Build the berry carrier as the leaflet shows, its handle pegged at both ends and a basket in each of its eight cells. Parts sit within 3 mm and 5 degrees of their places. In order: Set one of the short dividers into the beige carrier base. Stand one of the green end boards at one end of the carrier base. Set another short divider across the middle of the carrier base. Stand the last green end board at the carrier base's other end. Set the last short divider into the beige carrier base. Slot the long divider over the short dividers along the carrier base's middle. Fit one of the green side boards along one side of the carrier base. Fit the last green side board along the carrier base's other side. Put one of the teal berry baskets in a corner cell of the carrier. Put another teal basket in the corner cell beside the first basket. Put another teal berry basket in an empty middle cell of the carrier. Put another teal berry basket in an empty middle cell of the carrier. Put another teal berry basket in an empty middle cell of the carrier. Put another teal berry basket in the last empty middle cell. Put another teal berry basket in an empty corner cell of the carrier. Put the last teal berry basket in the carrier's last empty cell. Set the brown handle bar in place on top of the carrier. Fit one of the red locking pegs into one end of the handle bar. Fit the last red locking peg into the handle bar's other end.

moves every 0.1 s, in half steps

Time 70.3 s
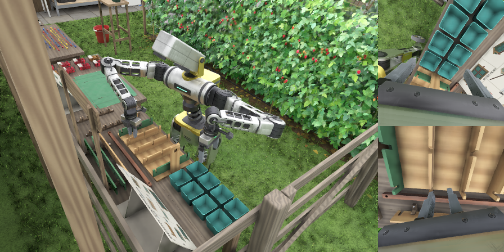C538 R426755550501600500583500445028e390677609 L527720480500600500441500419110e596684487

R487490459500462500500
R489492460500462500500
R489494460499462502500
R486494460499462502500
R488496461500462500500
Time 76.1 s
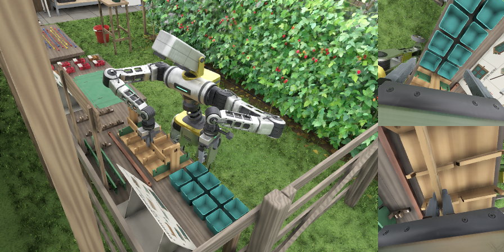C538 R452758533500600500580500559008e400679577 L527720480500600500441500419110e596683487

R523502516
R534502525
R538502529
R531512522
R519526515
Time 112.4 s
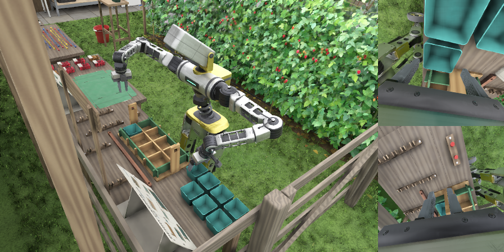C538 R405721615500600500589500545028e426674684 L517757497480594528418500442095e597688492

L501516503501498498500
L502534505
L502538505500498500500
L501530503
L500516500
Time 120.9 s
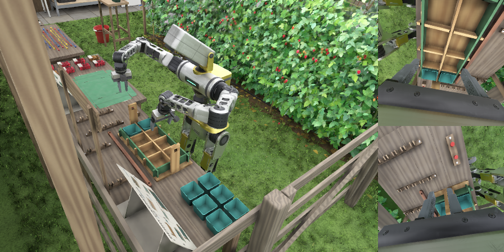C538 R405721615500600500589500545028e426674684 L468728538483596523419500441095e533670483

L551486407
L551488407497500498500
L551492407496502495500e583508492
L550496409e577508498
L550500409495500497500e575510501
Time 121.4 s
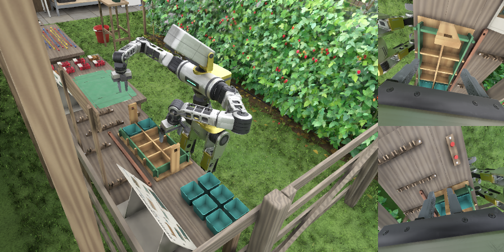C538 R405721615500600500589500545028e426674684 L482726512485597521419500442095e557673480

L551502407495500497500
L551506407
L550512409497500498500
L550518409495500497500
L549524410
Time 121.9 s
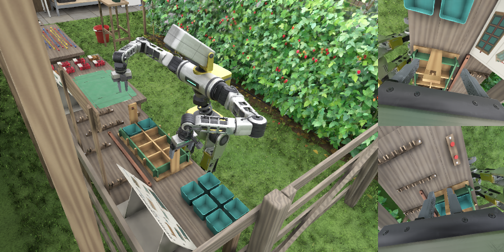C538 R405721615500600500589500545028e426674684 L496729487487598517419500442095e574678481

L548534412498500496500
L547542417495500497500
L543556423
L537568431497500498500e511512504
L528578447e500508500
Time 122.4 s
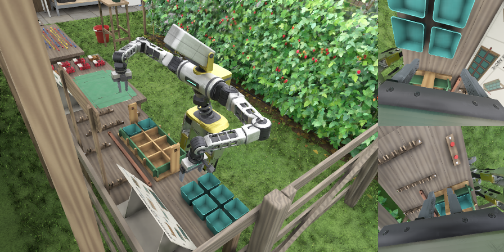C538 R405721615500600500589500545028e426674684 L508744465489598515419500442095e581683483

L518578464
L511564481498500499500
L504544493
L500522500
hold
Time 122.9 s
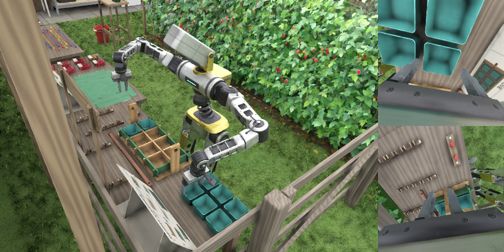C538 R405721615500600500589500545028e426674684 L510757462490598515418500442095e579686483

L500500500
hold
L500502500
L499516502
L501532503
L501536503
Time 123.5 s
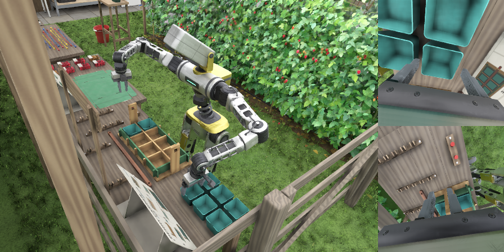C538 R405721615500600500589500545028e426674684 L510762462490598515419500442095e579686483

L500532500
L500518500
hold
hold
L500500500500498500497
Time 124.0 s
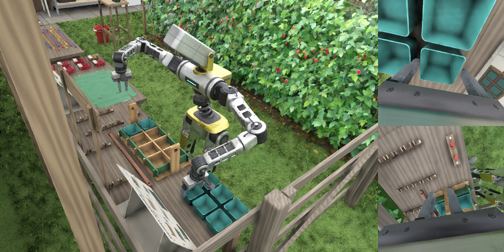C538 R405721615500600500589500545028e426674684 L510765462490598514419500442095e578687482

L500500500500498500496
L500500500500500500497
hold
L500500500500500500497
hold
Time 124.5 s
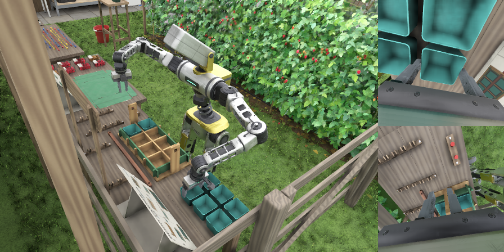C538 R405721615500600500589500545028e426674684 L510765462490598514419500442085e578687482

L500500500500500500497
hold
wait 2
L500480500
L499456502
L497426505
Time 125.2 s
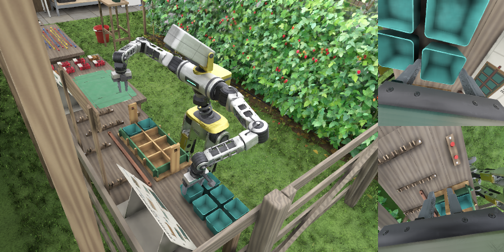C538 R405721615500600500589500545028e426674684 L510758462490598514419500441084e579687483

L493406508
L488396514
L482394524e499472502
L472398533
L465404542
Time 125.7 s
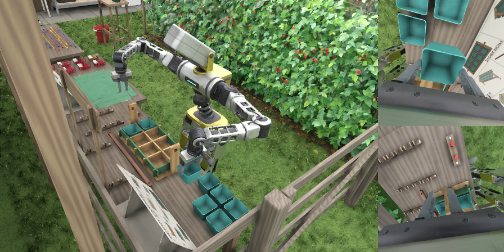C538 R405721615500600500589500545028e426674684 L505730469489598514419500441084e580680483

L457414551
L450424559
L444436567
L440446574e446460494
L435458578
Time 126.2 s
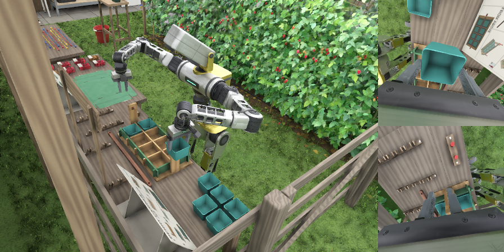C538 R405721615500600500589500545028e426674684 L490711487490599514419500441084e568672481

L433470582
L429482584
L429490584
L428500586e421474510
L429510584e419476516
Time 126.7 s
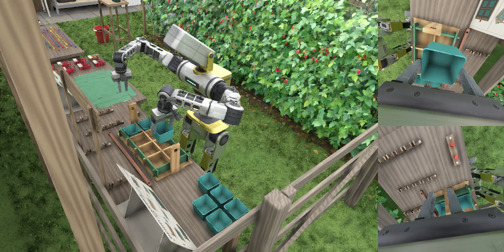C538 R405721615500600500589500545028e426674684 L470708511490599514419500442084e547664482

L430518582e417484520
L432524583e415492523
L433532582e415498528
L435540578502498501500e418506531
L436548576e420512535
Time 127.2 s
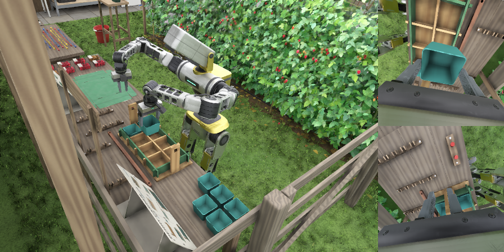C538 R405721615500600500589500545028e426674684 L452717534490598515419501441084e523662490

L439556571e423516539
L444566567
L449574561499500502500
L459584548
L471586534
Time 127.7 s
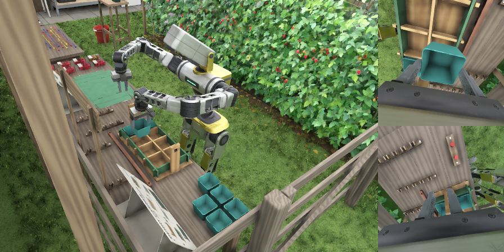C538 R405721615500600500589500545028e426674684 L438737550490598514419500441084e504670501

L485570519
L492548507e489520507
L497526501
hold
hold
hold
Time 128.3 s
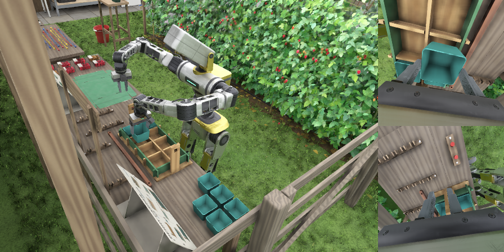C538 R405721615500600500589500545028e426674684 L437746552489598514419500441084e500676503

L500512500
L502528501
L502542501500498500500
L500548500
L499546497
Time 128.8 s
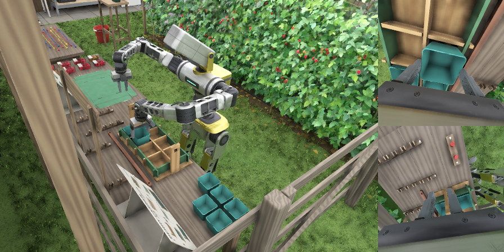C538 R405721615500600500589500545028e426674684 L437755552489598514420500440084e499681503

L501538498
L500528500
L500520500
L500510500e499498502
hold
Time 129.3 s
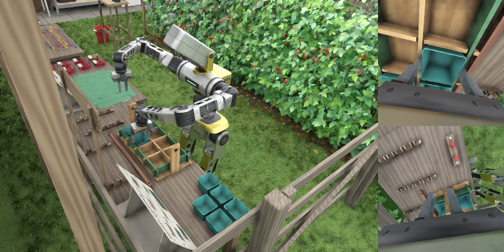C538 R405721615500600500589500545028e426674684 L437762552489598514420500440084e498684504

hold
hold
L500500500500500500505
hold
hold
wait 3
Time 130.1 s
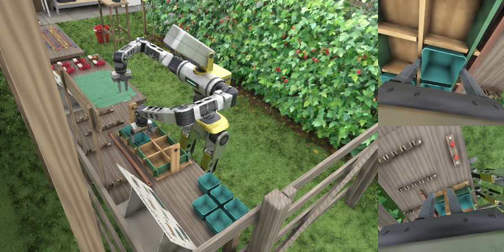C538 R405721615500600500589500545028e426674684 L437762552489598514420500440089e498684504

L500480500
L501454498
L508428493
L520410486501500498505e524450482
L534406473e542442471
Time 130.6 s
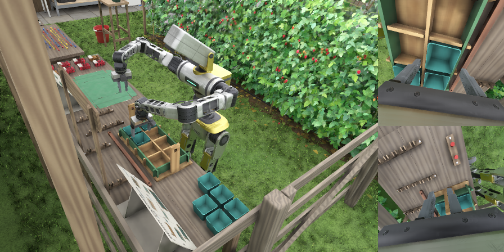C538 R405721615500600500589500545028e426674684 L439747550489598514420500440091e502676501

L549412463500502500500
L562426452
L571438444
L578452439
L582462436e597484459
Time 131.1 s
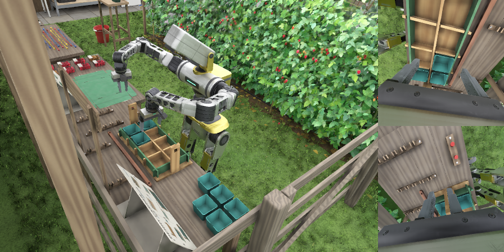C538 R405721615500600500589500545028e426674684 L456727537489598515420500441094e522667489

L584474433e600490465
L587482432e605504470
L588490430499502497500e606516475
L588496430e608522483
L588504430e612522492
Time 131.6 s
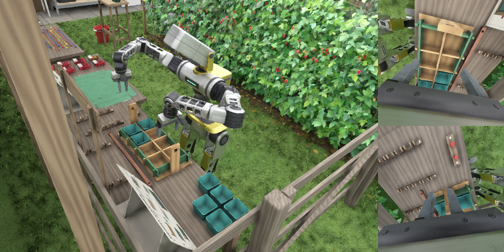C538 R405721615500600500589500545028e426674684 L480722518489598514419500441094e552668481

L588510430
L587514432
L587520432
L584526433
L583532435
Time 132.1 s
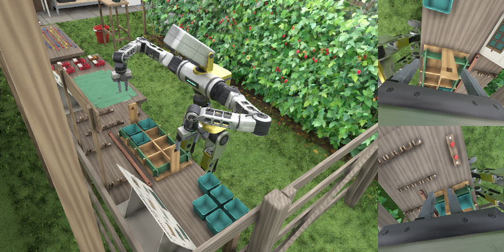C538 R405721615500600500589500545028e426674684 L504727499489598515419500441094e581678484

L581540434498502499500
L579548437
L575558441
L567566446500500500500
L554576457
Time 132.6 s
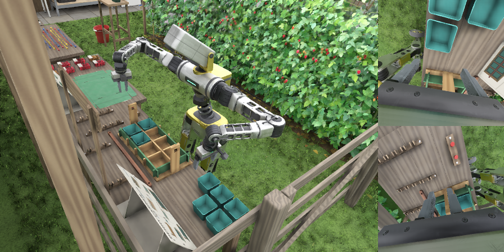C538 R405721615500600500589500545028e426674684 L525741482490598515418500442094e600687494

L539582467
L523568481
L509548492
L504524498
hold
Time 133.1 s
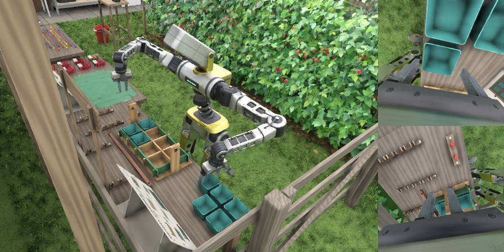C538 R405721615500600500589500545028e426674684 L531757477490598515418500442094e602688496

hold
hold
L500516504
L501534507498498499500
L501538507
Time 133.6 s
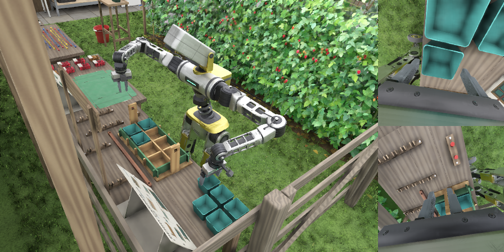C538 R405721615500600500589500545028e426674684 L531762478490599514419500442094e602688496

L501530503
L500516500
L500506500
hold
L500500500500500500497
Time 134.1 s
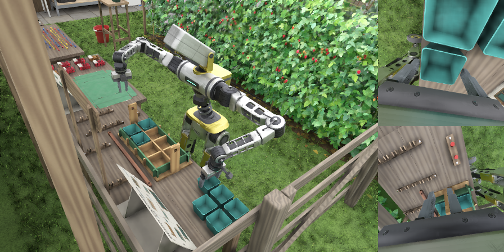C538 R405721615500600500589500545028e426674684 L531765478490599514419500442094e601688495

L500500500500500500496
hold
L500500500500500500497
hold
L500500500500500500497
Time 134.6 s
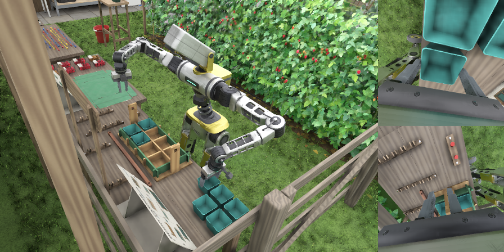C538 R405721615500600500589500545028e426674684 L531765478490599514419500441085e601688495

hold
L500500500500500500497
hold
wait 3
L502482501
L502460504
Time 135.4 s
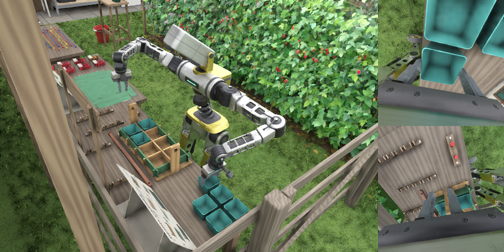C538 R405721615500600500589500545028e426674684 L532762478490599514419500442084e602688495

Re500498500 L505434512e520510518
L504416521
R500500500 L498408531
L491406543
L478412554
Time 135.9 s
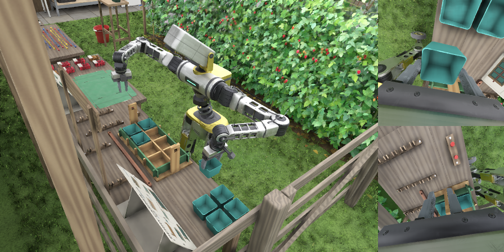C538 R405721615500600500589500545028e426673684 L531738487490599513419499441084e606690499

L467422566
L456436574
L447448578
L440460581
L436472584
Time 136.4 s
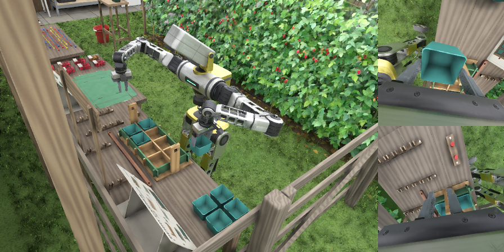C538 R405721615500600500589500545028e426673684 L517723508490599513419500441084e595684490

L432482583e415450456
L430490582e402442463
L427496580502498501500
L426504582
L424510581
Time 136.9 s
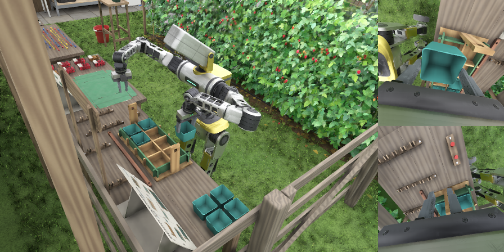C538 R405721615500600500589500545028e426673684 L498722530490599513419500441084e566670481

L423514578e370462502
L422518577e369470516
L423524576e372482526
L424530574e377496534
L423534571e385502541
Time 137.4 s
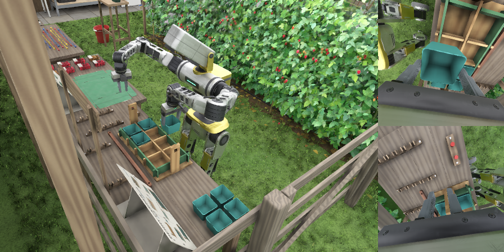C538 R405721615500600500589500545028e426673684 L478728551490599513419500441084e530663486

L422542568e393510547
L422548564e402520550
L425556554e417528549
L432560542
L452552523
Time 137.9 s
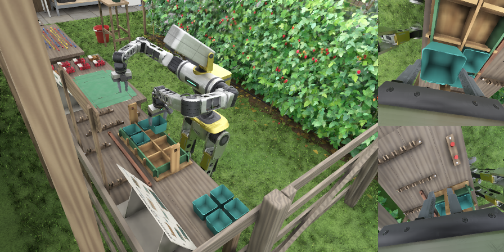C538 R405721615500600500589500545028e426674684 L459742566491599513419500441084e505669500

L473540508
L487522499
L494508499
hold
hold
L500514500
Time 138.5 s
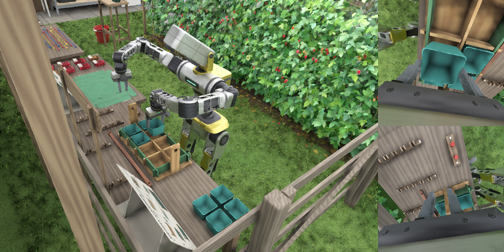C538 R405721615500600500589500545028e426674684 L457746567490599514419500441084e502672502

L499528502500498500500
L499542502
L500550500
L500546500
L500540500e492516507
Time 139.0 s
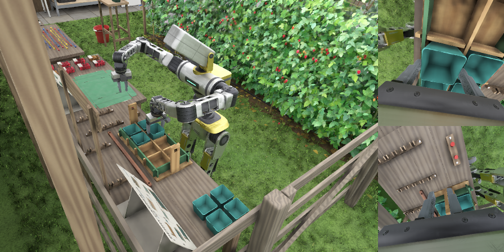C538 R405721615500600500589500545028e426674684 L457757567490599514420500440084e500679503

L500530500
L500520500
L500510500
L500504500
hold
hold
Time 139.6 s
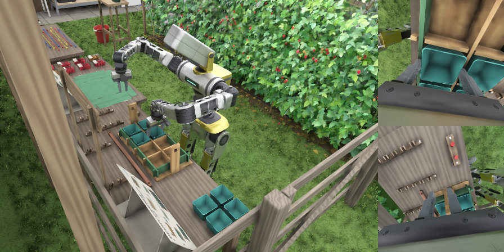C538 R405721615500600500589500545028e426673684 L457762567490599514420500440084e499681503

hold
L500500500498500499505
hold
hold
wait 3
L500480500
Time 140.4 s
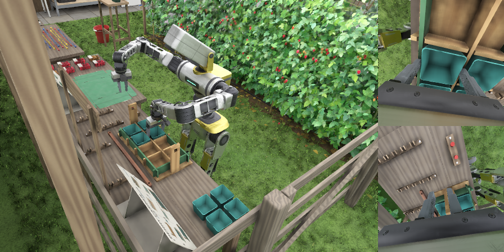C538 R405721615500600500589500545028e426673684 L457762567490599513420500440089e498681504

L501458498
L506432490
L512414479500500500506
L521410463e547446469
L531418446499500497500
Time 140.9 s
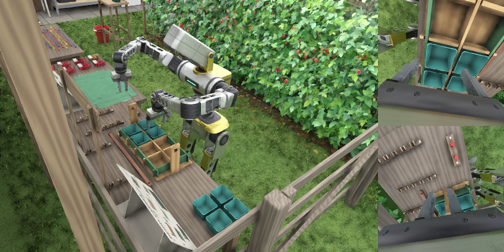C538 R405721615500600500589500545028e426673684 L459743562490599513420499440095e506670499

L537430431498502496500
L542442422
L546452416497500498500
L548462412497500498500e591488462
L550472409498500496500e591494469
